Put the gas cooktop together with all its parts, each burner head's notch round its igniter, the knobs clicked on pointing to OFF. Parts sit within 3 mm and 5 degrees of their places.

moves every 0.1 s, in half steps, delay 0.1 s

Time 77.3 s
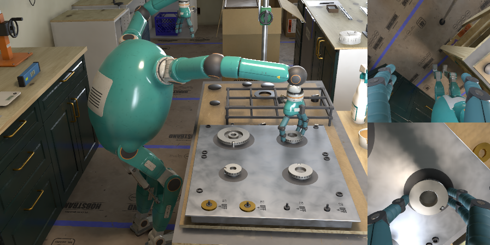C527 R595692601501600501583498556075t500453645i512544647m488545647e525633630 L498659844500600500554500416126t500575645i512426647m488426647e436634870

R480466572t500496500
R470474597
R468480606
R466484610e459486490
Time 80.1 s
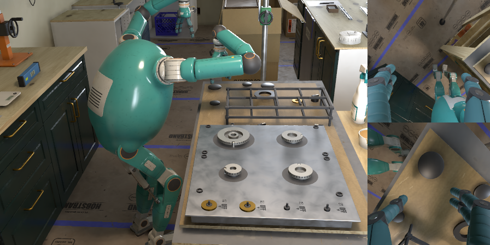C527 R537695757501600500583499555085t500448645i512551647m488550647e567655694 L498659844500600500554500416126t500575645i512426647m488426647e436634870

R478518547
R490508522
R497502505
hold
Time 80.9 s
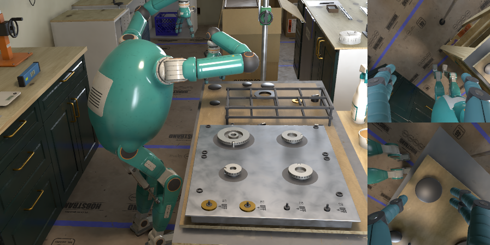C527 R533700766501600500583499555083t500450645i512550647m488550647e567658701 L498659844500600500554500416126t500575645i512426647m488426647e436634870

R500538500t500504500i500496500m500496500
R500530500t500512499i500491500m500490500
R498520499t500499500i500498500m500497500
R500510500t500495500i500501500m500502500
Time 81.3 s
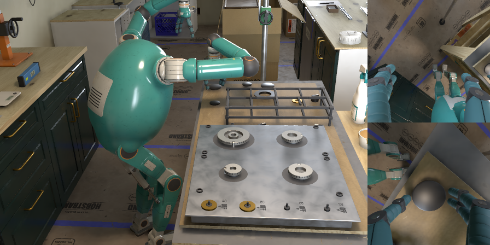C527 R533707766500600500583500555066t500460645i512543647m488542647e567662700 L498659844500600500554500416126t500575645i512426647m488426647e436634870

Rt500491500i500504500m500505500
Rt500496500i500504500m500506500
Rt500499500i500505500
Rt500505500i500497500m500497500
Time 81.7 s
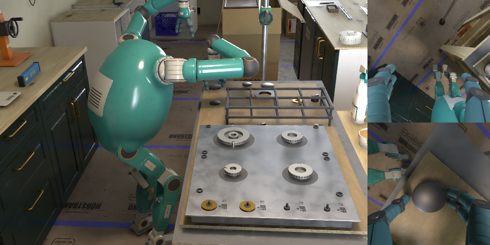C527 R533708766501600501583499555076t500452645i512544646m488545646e567662700 L497659844500600500554500416126t500575645i512426647m488426647e436634870

Rt500506500i500495500m500495500
hold
Rt500505500i500495500m500495500
Rt500505500i500495500m500495500
Rt500499500i500495500m500495500
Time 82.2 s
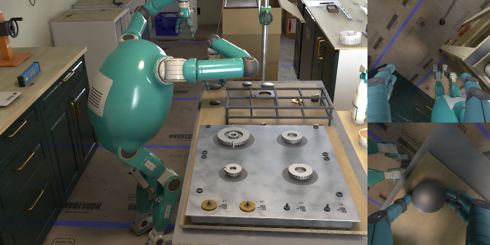C527 R533708766501600501583499555067t500457646i512541646m488541646e567662700 L498659844500600500554500416126t500575645i512426647m488426647e436634870

Rt500499500i500499500m500495500
hold
Rm500495501
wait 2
Rm500495500
Rt500503500i500498500m500498500
Rt500509499i500493500m500493499
Rt500515498i500489499m500488499
Rt500516498i500487499m500486499
R499502497t500516498i500485499m500485499
R499488497
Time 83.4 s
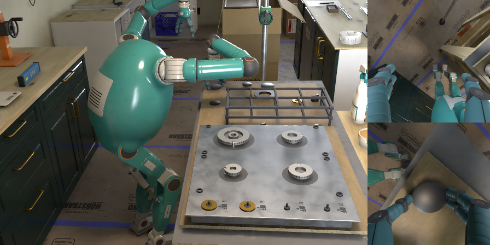C527 R533708766501600501583499555062t500460645i512540646m488540646e567662700 L498659844500600500554500416126t500575645i512426647m488426647e436634870

R501470494m500485498
R516454470m500486498
R531446439e499458427
R540446415
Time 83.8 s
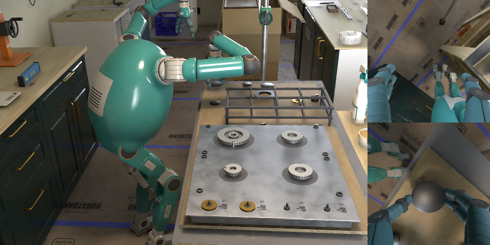C527 R536699759500600500583500555062t500460646i512539647m488539647e567656692 L498659844500600500554500416126t500575645i512426647m488426647e436634870

R544448406500498500500
R543452403
R543452403
R543452403
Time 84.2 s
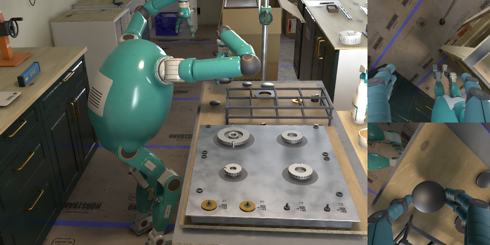C527 R546689738500600501583499556062t500460646i512539647m488539647e561648667 L498659844500600500554500416126t500575645i512426647m488426647e436633870

R543454403498498499500
R545466399
R544482397
R544492395500498500500
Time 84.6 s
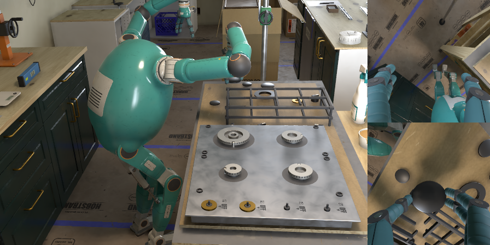C527 R555682716500600500582499557062t500460646i512539647m488539647e544638643 L498659844500600500554500416126t500575645i512426647m488426647e436633870

R544496392
R542498391e400450449
R544498392498498499500e414464462
R544498392e427474473
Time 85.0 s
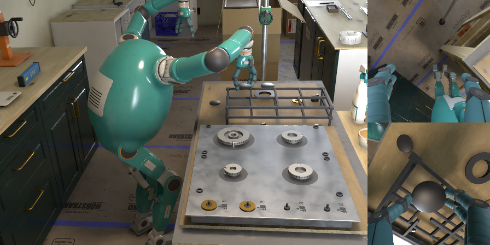C527 R565681693500600501582500558062t500460646i512539647m488539647e522627631 L498659844500600500554500416126t500575645i512426647m488426647e436634870

R541500389498498499500e439480480
R540498391
R540498391500498500500
R539500392
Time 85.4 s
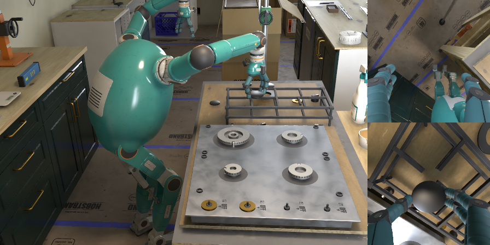C527 R574681668500600501581500559062t500460646i512539647m488539647e511624627 L498659844500600500554500416126t500575645i512426647m488426647e436633870

R538498390498498499500
R537498392498496499500
R537500392
R536504389498498499500
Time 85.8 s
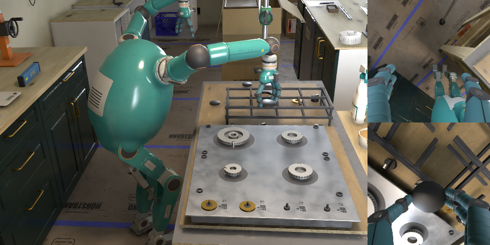C527 R582681644500600501580500560062t500460646i512539647m488539647e509623627 L498659844500600500554500416126t500575645i512426647m488426647e436633870

R535506391
R535508391498498499500
R534508390
R533508392498498499500
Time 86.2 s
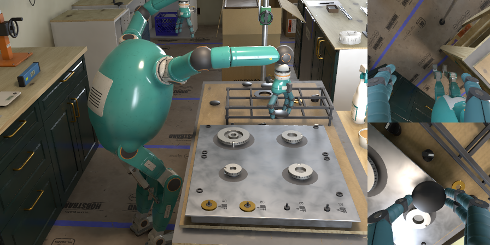C527 R589683620500600501579500561062t500460646i512539647m488539647e515626627 L498659844500600500554500416126t500575645i512426647m488426647e436633870

R532508398
R525506423498498499500
R517502449
R509500476
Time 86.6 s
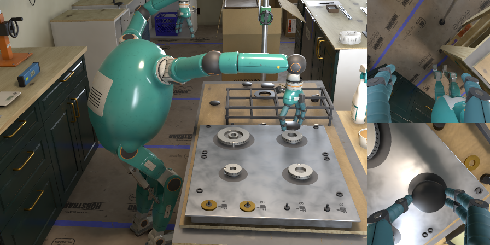C527 R595685602500600501579500562062t500460646i512539647m488539647e526632630 L498659844500600500554500416126t500575645i512426647m488426647e436633870

hold
hold
hold
R500516500
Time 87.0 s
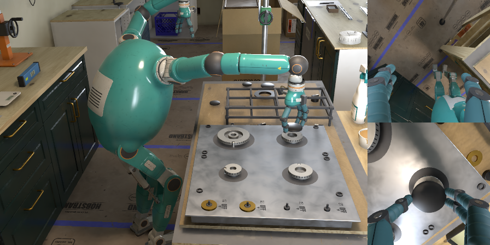C527 R595685601500600500579500562062t500460646i512539647m488539647e526632631 L498659844500600500554500416126t500575645i512426647m488426647e436633870

R498532499
R498532499
R500522500
R500512500
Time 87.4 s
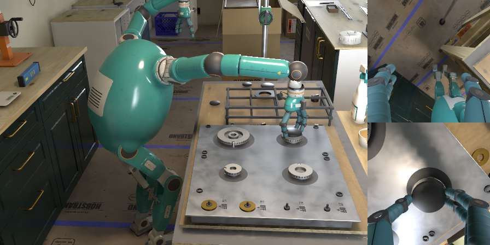C527 R595691601500600500579500562062t500460646i512539647m488539647e526632630 L498659844500600500554500416126t500575645i512426647m488426647e436633870

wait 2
Rt500513498i500490499m500490499
R500498500t500504500i500497500m500497500
Rt500499500i500501500m500501500
R499494502t500498500i500502500m500502500
R500478504t500497500i500503500m500503500
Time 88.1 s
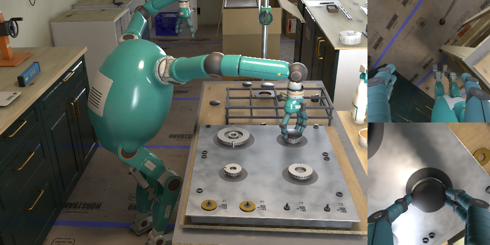C527 R595691601500600500579500562065t500458646i512540647m488540647e526632630 L498659844500600500554500416126t500575645i512426647m488426647e436633870

R499466513t500495500i500505500m500505500
R494470550500498500500t500495500i500506500m500506500
R490480588i500504500e458482485
R486486610500496500500
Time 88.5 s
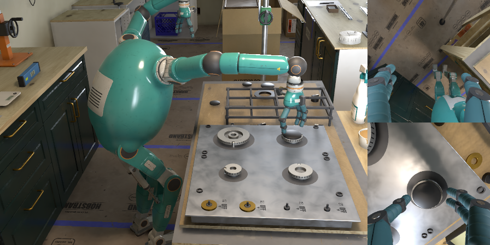C527 R594686609500600500578500563075t500453646i512545647m488545647e521629629 L498659844500600500554500416126t500575645i512426647m488426647e436633870

R487488618
R487490618502496501500
R488490616502496501500
R486494615502496501500
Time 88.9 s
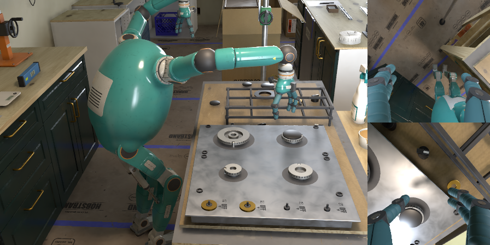C527 R591683634501600499576500565077t500453646i512546647m488546647e516627628 L498659844500600500554500416126t500575645i512426647m488426647e436633870

R485498617502496501500
R487500618
R487500618502496501500
R487502618
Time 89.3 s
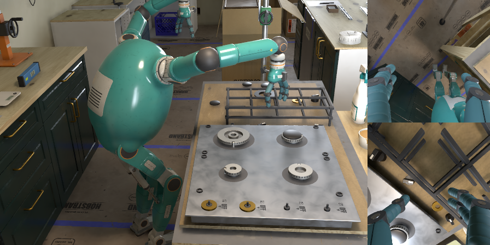C527 R588682660501600499575500567077t500453646i512546647m488546647e521627630 L498659844500600500554500416126t500575645i512426647m488426647e436633870

R488502616502496501500
R487500618
R487500618500496500500
R487500618
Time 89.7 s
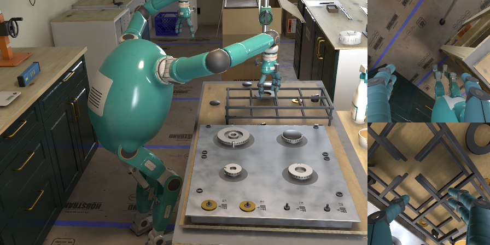C527 R585682685501600500573500569077t500453646i512546647m488546647e533633635 L498659844500600500554500416126t500575645i512426647m488426647e436633870

R488500616502496501500
R488502616
R486502615500498500500e572534573
R486510615500496500500e565528579
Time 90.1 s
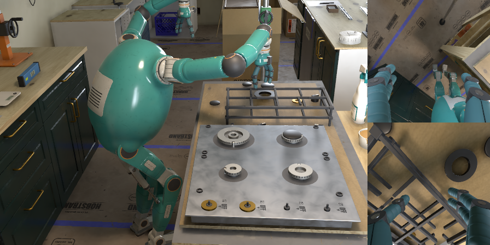C527 R582682711500600500571500570077t500453646i512546647m488546647e550641649 L498659844500600500554500416126t500575645i512426647m488426647e436633870

R486520615
R487530613500496500500
R488536611
R489538609503496499500
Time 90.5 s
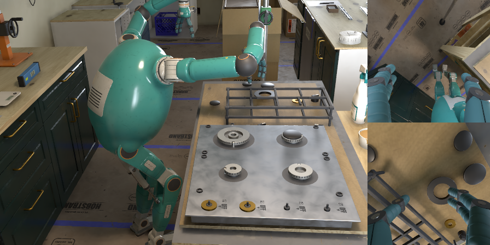C527 R579687736500600499569500572077t500453646i512546647m488546647e562648669 L498659844500600500554500416126t500575645i512426647m488426647e436633870

R487538609503496499500
R488538607e521522593
R488536602500496500500e513516594
R491526580
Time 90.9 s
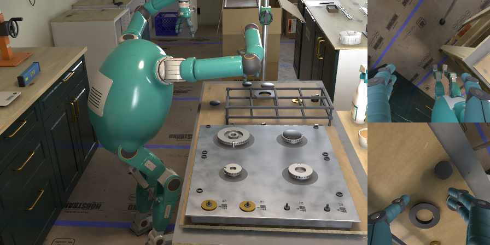C527 R577695760500600500568500574077t500453646i512546647m488546647e567654690 L498659844500600500554500416126t500575645i512426647m488426647e436633870

R493518552
R497508525
R499502506
hold
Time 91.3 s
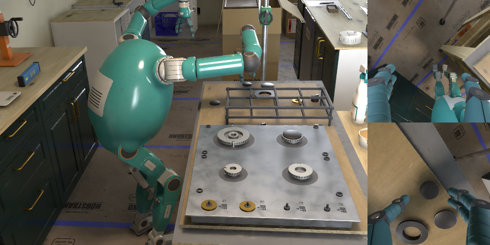C527 R576698770500600499567500575077t500453646i512546647m488546647e567655697 L498659844500600500554500416126t500575645i512426647m488426647e436633870

hold
hold
R500516500t500504500i500496500m500496500
R500530500503500499500t500505500i500490500m500490500
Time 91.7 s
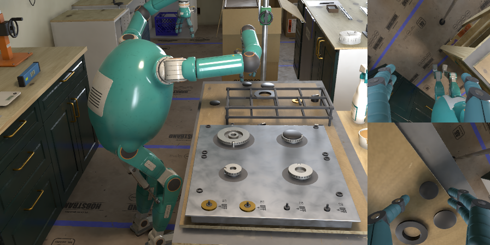C527 R576699770501600500567500575077t500453646i512546647m488546647e567656697 L498659844500600500554500416126t500575645i512426647m488426647e436633870

R500538500i500496500m500495500
R500534500t500504500i500495500m500495500
R497528501t500504500i500497500m500497500
R500518500t500505500
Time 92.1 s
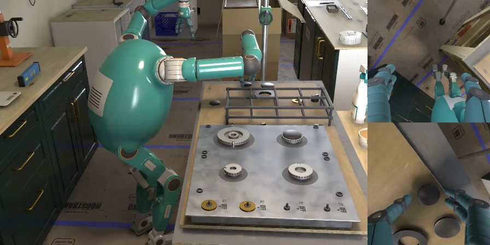C527 R576706770501600501567499575064t500458646i512539647m488539647e567659695 L498659844500600500554500416126t500575645i512426647m488426647e436633870

R500510500t500502500
Rt500507499i500494499m500494499
Rt500514497i500489498m500489498
Rt500517497i500487498m500487498
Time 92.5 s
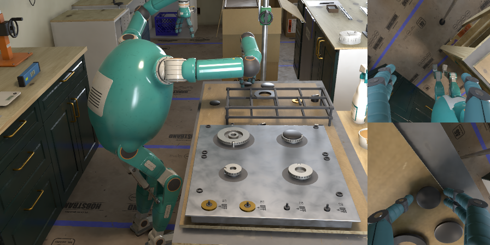C527 R576708770501600501567499575056t500462645i512535646m488535646e567660695 L497659844500600500554500416126t500575645i512426647m488426647e436633870

Rt500508499i500492499m500493500
Rt500506500i500490499m500492500
R499500497t500507499i500490498m500491499
R499488497t500508498i500489498
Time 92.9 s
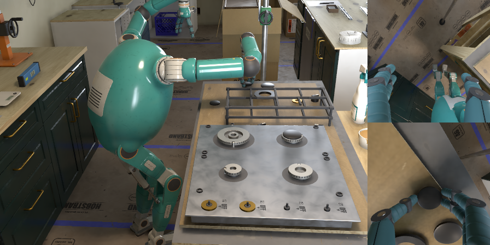C527 R576708770501600501567498575045t500470645i512533647m488531646e567660696 L498659844500600500554500416126t500575645i512426647m488426647e436633870

R502472492t500509498i500488498m500490498
R504456467500498500500t500512498m500487498
R505450438500496500500t500514497i500491499
R507452415500494500500t500515496i500491498m500486497
